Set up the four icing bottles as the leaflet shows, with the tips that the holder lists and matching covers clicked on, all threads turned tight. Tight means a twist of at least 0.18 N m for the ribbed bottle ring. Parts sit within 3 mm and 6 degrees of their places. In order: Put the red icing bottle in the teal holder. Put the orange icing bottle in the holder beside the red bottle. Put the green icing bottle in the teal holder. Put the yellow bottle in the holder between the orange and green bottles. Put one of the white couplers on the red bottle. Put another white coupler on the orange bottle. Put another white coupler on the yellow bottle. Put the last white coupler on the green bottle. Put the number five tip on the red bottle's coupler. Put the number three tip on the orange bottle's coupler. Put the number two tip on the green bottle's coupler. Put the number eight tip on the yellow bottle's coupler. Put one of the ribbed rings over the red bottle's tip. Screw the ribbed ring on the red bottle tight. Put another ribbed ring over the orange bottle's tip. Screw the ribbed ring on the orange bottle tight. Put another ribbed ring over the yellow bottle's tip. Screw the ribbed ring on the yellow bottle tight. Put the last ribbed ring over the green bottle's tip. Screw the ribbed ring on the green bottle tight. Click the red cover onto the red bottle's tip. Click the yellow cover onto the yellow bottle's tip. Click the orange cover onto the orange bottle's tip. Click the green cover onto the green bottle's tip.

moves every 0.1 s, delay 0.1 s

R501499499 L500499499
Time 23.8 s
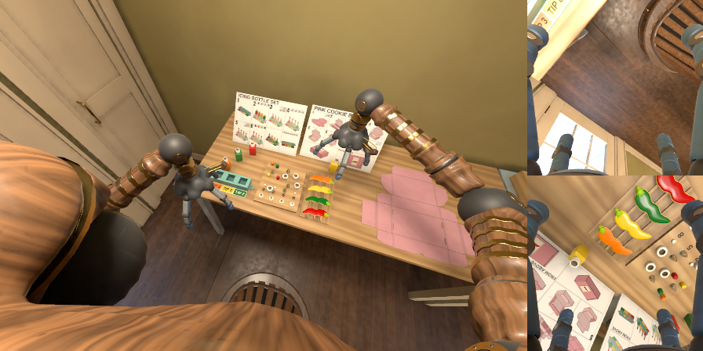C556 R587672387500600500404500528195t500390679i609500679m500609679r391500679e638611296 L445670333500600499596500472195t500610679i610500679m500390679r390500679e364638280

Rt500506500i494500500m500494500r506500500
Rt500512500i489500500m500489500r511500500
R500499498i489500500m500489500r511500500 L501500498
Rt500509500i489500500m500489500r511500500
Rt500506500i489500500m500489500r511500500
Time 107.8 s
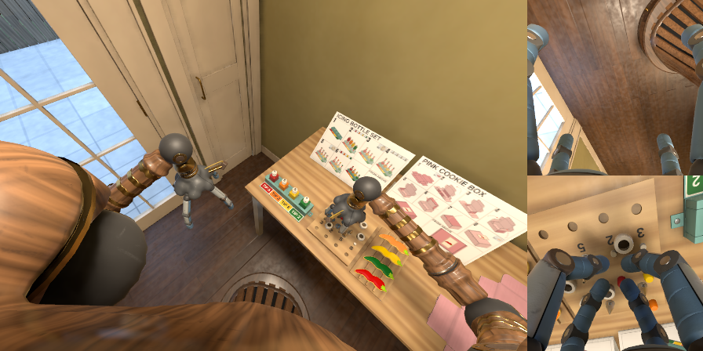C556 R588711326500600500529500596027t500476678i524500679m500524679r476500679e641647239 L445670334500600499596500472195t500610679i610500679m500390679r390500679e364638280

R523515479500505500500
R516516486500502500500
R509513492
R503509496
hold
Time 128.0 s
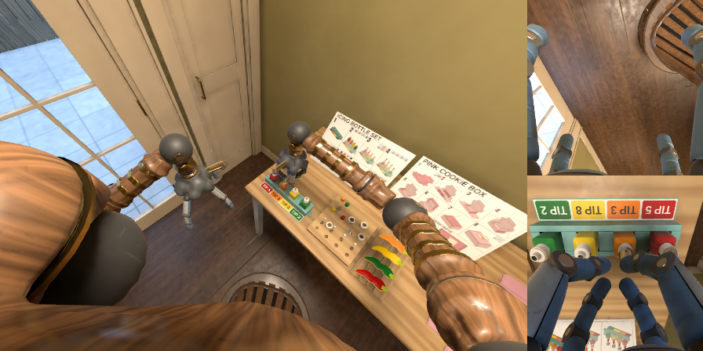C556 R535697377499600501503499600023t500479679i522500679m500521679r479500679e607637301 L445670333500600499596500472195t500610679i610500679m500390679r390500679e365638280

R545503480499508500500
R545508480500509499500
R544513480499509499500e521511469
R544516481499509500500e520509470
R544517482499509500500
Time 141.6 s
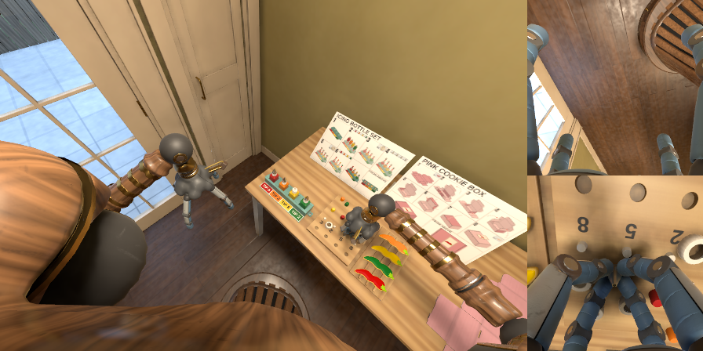C556 R605729322500600500489500599013t500483679i516500679m500516679r483500679e649640229 L445670334500600499596500472195t500610679i610500679m500390679r390500679e364638280

R494482503t500505497
R488476508500499500500
R479473515
R470473521
R465474524e491502540
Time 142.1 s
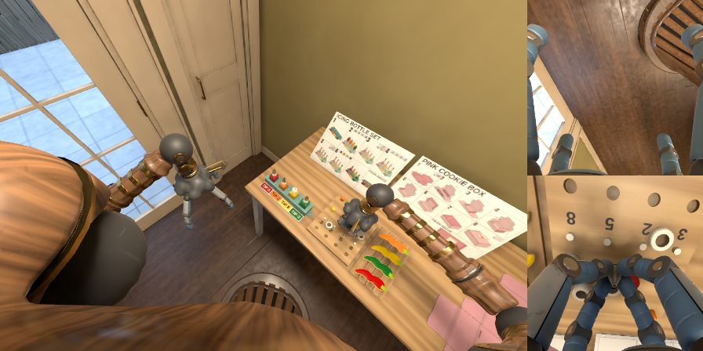C556 R598717327500600500488500599013t500483678i516500679m500516679r483500679e649639235 L445670334500600499596500472195t500610679i610500679m500390679r390500679e364638281

R464475526e489501543
R463475526e486502544
R463475525501500500500e484501543
R463475525e483498543
R463477526e481496544
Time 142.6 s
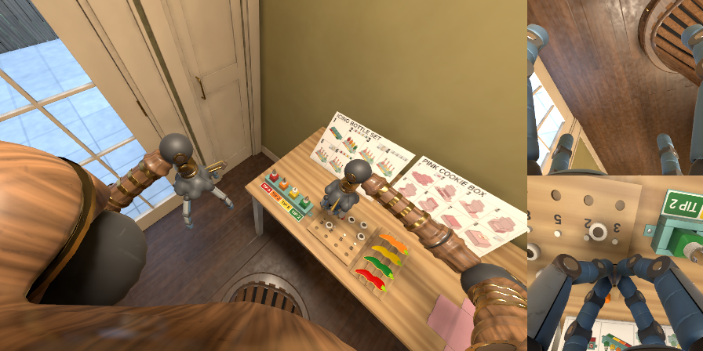C556 R577703342500600500488500599013t500483678i516500679m500516679r483499679e643640258 L445670333500600499596500472195t500610679i610500679m500390679r390500679e364638280

R462481527e478496545
R461486528e475496544
R460492529e472495542
R460498528501500500500e470495539
R463502526i492499496r509501495e471495534
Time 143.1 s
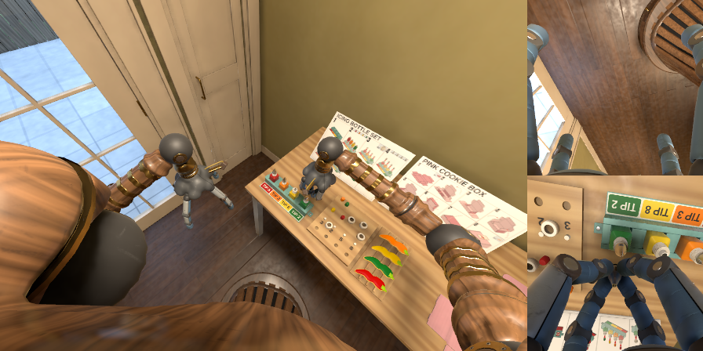C556 R555695358501600499488501599013t500483678i516500679m500516679r483500679e629637282 L445670333500600499596500472195t500610679i610500679m500390679r390500679e364638280

R468505523e474496528
R478512516
R487518509
R494516504
R500511501
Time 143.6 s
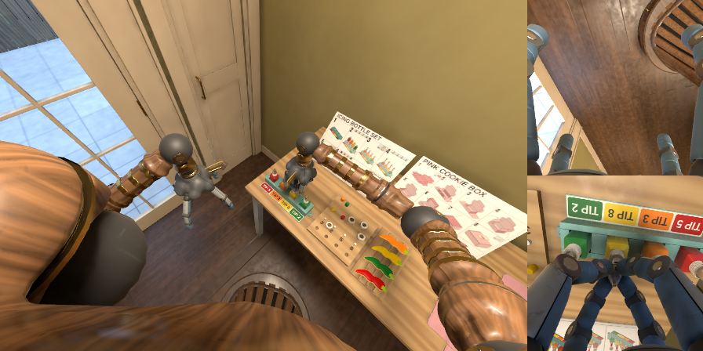C556 R541701367501600499488501599013t500483678i516500679m500516679r484500679e616637295 L445670333500600499596500472195t500610679i610500679m500390679r390500679e365638280

R501505499
hold
hold
R501500499
hold
R501501498
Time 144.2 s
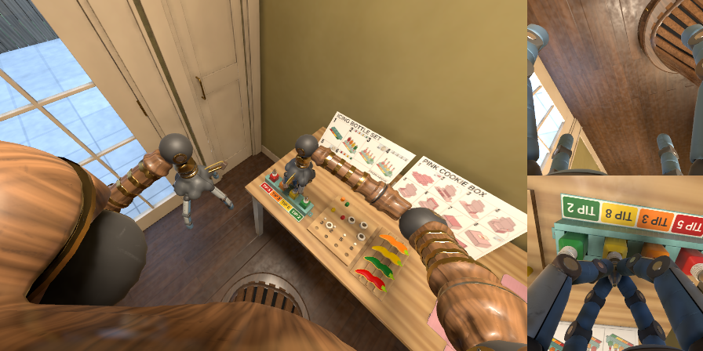C556 R541703368500600500488500599013t500483678i516500679m500516679r484500679e615638295 L445670333500600499596500472195t500610679i610500679m500390679r390500679e365638280

R501503497
R501504498
R501504499
R501505499
R501505499
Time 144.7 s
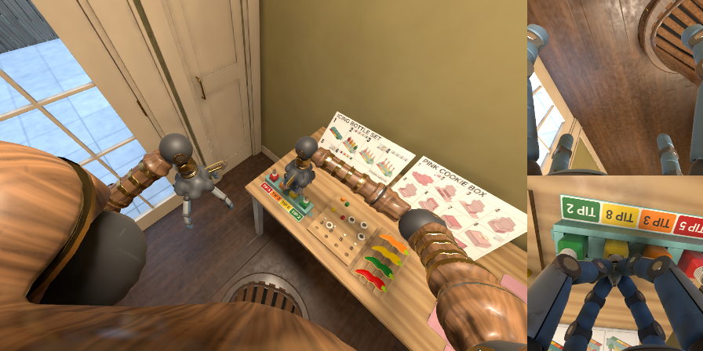C556 R541706367500600500488500599013t500483678i516500679m500516679r484500679e615639294 L445670333500600499596500472195t500610679i610500679m500390679r390500679e365638280

R501504499
R501503499
R501502499
hold
Rm501492495r508500495
hold
R501499499
hold
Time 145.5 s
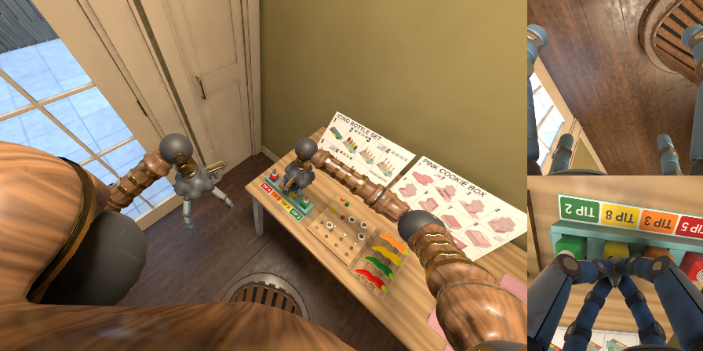C556 R541707368500600500488500599013t500483678i517500679m501516678r484500678e615639293 L445670333500600499596500472195t500610679i610500679m500390679r390500679e365638280

hold
Rm500492497
Ri492500496m500493497r508500496
R500500499t500502499i496500498m500496498r504500498
R500501498t500499500i501500500m500500499r499500500
R500502498m500501499
Rt500498500i502500500m500502500r499500500
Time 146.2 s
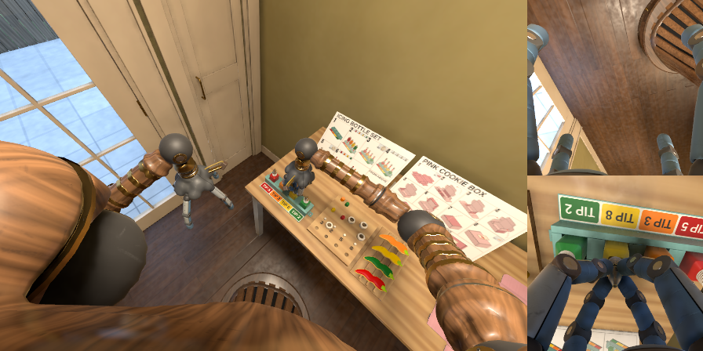C556 R541708368500600500488500599015t500482678i517500679m500517679r482500678e615639293 L445670333500600499596500472195t500610679i610500679m500390679r390500679e365638280

R501500499500501500500t500498500i502500500m500502500r498500500
R501499499t500496500i504500500m500503500r497500500
R501497498t500491500i510500500m500509500r490500500
R500492498500499500500t500489500i511500500m500511500r489500500
R502485498i509500500
